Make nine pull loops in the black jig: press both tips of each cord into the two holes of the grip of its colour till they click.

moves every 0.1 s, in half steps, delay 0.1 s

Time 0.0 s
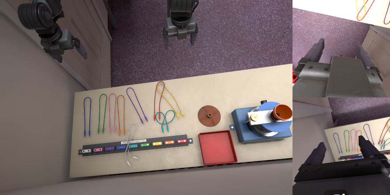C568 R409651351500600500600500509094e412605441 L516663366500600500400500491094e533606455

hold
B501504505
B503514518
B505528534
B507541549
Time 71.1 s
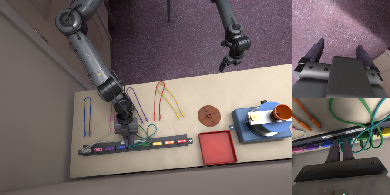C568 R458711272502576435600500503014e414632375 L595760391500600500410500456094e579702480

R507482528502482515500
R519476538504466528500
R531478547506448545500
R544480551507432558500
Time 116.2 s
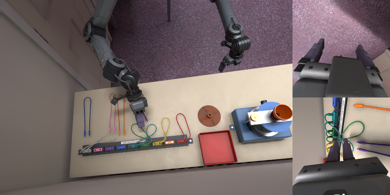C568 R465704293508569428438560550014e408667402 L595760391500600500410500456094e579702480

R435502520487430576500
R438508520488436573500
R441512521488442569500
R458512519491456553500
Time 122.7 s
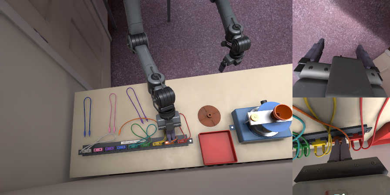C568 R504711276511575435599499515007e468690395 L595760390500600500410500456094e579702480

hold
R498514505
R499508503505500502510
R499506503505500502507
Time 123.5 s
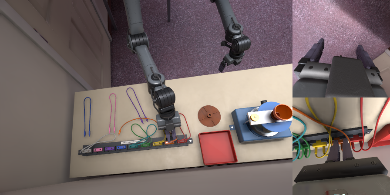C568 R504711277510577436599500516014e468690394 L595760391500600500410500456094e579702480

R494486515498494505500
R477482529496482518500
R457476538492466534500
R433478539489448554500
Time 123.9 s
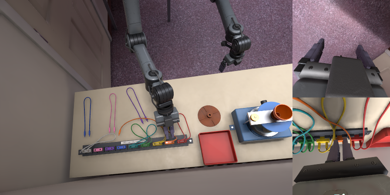C568 R498706283508575434592520534014e462692398 L595760391500600500410500456094e579702480

R416484535489434570500
R411490529491426578500
R414494522493426582500
R418498520494426584500
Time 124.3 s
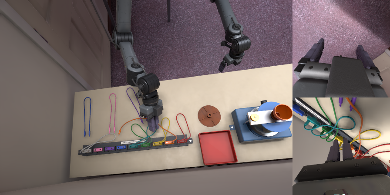C568 R479704289500572431536565568014e442690402 L595760391500600500410500456094e579702480

R421500518496428584500
R423500517498430583500
R426498518499430585500
R428500519503432588500
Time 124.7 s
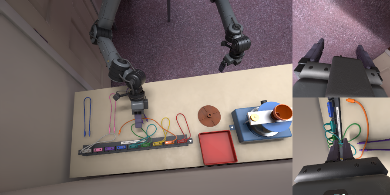C568 R462704293492568427453562563014e415675401 L595760391500600500410500456094e579702480

R433502519507434587500
R435508520508436585500
R441514521510442579500
R453514519509456561500
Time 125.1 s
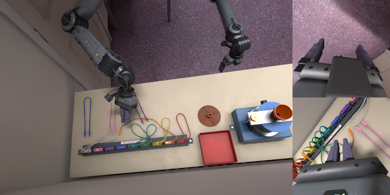C568 R448706298484565426406513532014e398649399 L595760391500600500410500456094e579702480

R470510512506472540500
R485506506503488519500
hold
R500500500500500500500
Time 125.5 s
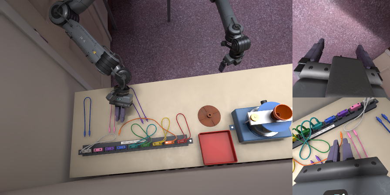C568 R445707299482564426403500523014e396643399 L595760391500600500410500456094e579702480

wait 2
R498506488
R494512473
R490520457
R488528449
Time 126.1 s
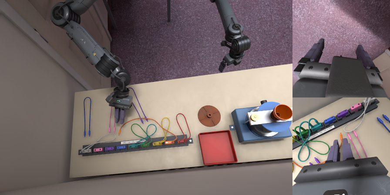C568 R444709295482564426403500523014e398647398 L595760391500600500410500456094e579702480

R491530459
R494528473
R496522489
R499514498500498500500
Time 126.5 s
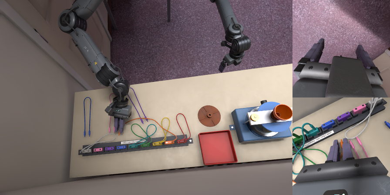C568 R443716287482565426403500523014e402653396 L595760391500600500410500456094e579702480

hold
R498504501
hold
R498504501500500500486
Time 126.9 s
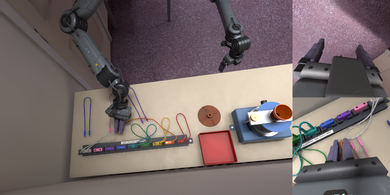C568 R442716287483564425403500523014e402652396 L595760391500600500410500456094e579702480

hold
hold
hold
R500504500
hold
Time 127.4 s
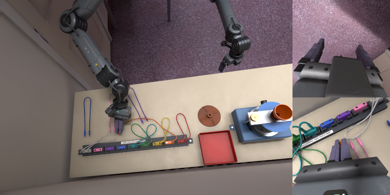C568 R442716287483564425403500522006e401652396 L595760391500600500410500456094e579702480

hold
hold
R502494499501506493500
R509482500498512485500
R526462497494526464500
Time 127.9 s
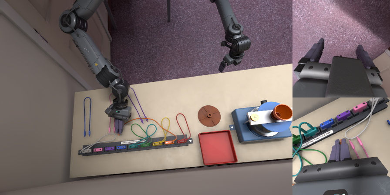C568 R443714287483565426404506527005e402653397 L595760391500600500410500456094e579702480

R541452496493542442500
R559454495493554426500e548580508
R573462496493562417500e574602510
R582474496493568413500e597606506
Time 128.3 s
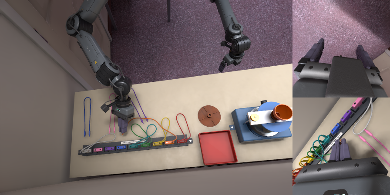C568 R455705286490568428436552557005e412668398 L594760391500600500410500456094e579702480

R582482496496570413500
R582486496498570414500
R582486496501572415500
R580488497504572416500
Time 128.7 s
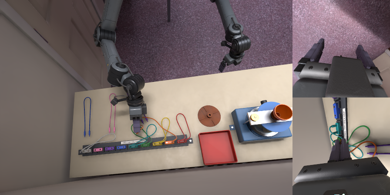C568 R473701285498572430516569570005e438687399 L595760391500600500410500456094e579702480

R580488497506572419500
R578490493508574420500
R576492485509574422500
R567496472511566432500
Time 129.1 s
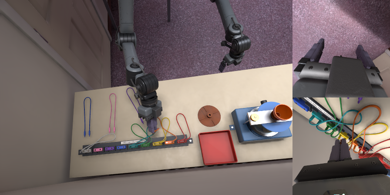C568 R491699284506575434584532544005e460692398 L595760391500600500410500456094e579702480

R553502459508556445500
R531512453507540462500
R513522461504522477500
R504530482501510490500
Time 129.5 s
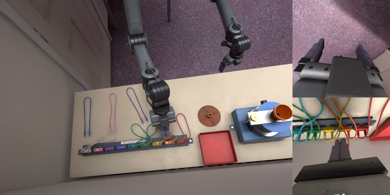C568 R499701275508577436599503517005e469688392 L595760391500600500410500456094e579702480

R499532503500504496500
R497524511
R498512508
hold
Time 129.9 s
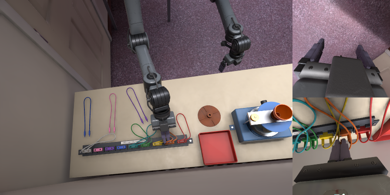C568 R498707276509576436599499514005e469690394 L595760391500600500410500456094e579702480

R500500500
hold
R501502502
hold
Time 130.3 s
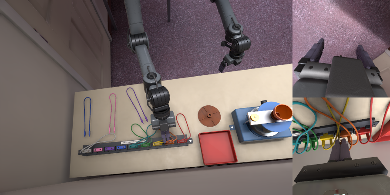C568 R498707276509576436599500514005e469690394 L595760391500600500410500456094e579702480

hold
hold
R499502498
R499506498
R499508498
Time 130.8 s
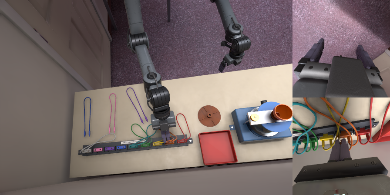C568 R499707276509576436599500514005e469690394 L595760391500600500410500456094e579702480

R498512501
R499514503
R499518503
R498524505
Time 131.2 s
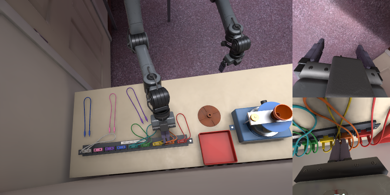C568 R498709275509576435599500514005e468690395 L595760391500600500410500456094e579702480

R499526507
R499522507
hold
hold
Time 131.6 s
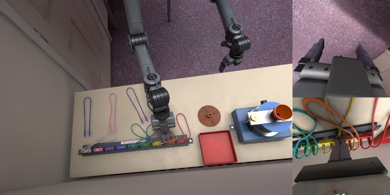C568 R498710275510575434599499514005e468691396 L595760390500600500410500456094e579702480

R498512505
R499506503505500502510
R499506503505500502509
hold
hold
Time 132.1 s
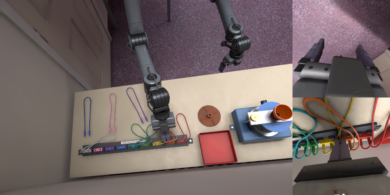C568 R498711276509576436599500514014e468691395 L595760391500600500410500456094e579702480

hold
hold
hold
R498494505
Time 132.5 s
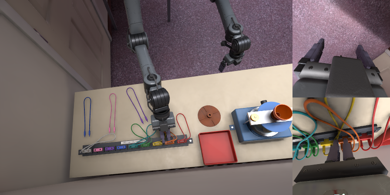C568 R498711276509576436599500514014e468690395 L595760391500600500410500456094e579702480

R494488515498496505500
R480482525497482515500
R461478533495466528500
R435478536490448544500
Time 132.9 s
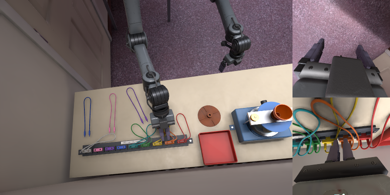C568 R495708280509576436597508523014e464693399 L595760391500600500410500456094e579702480

R416484535487434560500
R407490531487426567500
R409494525487424571500
R411498522487424571500
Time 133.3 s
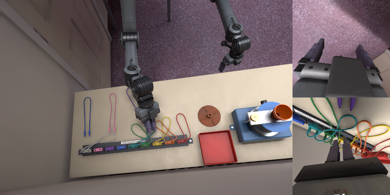C568 R475704288508573432552555565014e450694405 L595760391500600500410500456094e579702480

R414500522488426573500
R419500522488426573500
R420500521489426575500
R422500520489428575500e379436528
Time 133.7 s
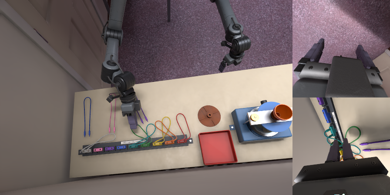C568 R456704292507570429475570567014e424685409 L595760391500600500410500456094e579702480

R427500522487428576500e389428534
R429500525488430577500e398422538
R430504527488432577500e410416540
R432508526489434575500e426420541
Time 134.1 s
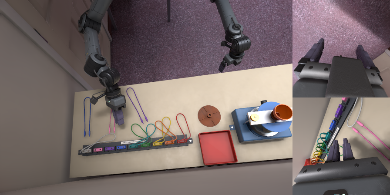C568 R442704297505567426418545536014e401668417 L595760391500600500410500456094e579702480

R438512525490440569500e443432538
R454514521494456551500
R471510514495474532500
R487506505497488515500
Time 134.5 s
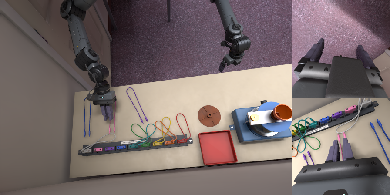C568 R430707302505565424400504497014e392657424 L595760391500600500410500456094e579702480

R496502502
hold
hold
R499506487
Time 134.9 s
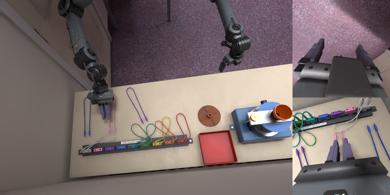C568 R429707302505564424400500494014e392657424 L595760391500600500410500456094e579702480

R501514472
R503520455
R502526446
R501528456500498500500
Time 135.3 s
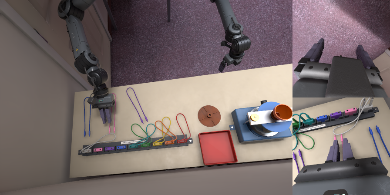C568 R430712293505565424400500494014e394657416 L595760391500600500410500456094e579702480

R500528475
R501522490
R501514497
R500506500
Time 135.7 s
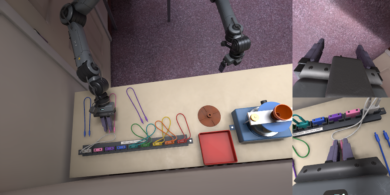C568 R430716290505565424400500493014e396658412 L595760391500600500410500456094e579702480

hold
R500504500
R500504500500500500486
hold
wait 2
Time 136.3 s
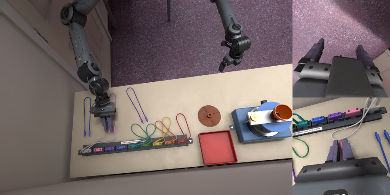C568 R430716290505564424400500493014e396658413 L595760391500600500410500456094e579702480

hold
hold
hold
hold
R500494500502506495500
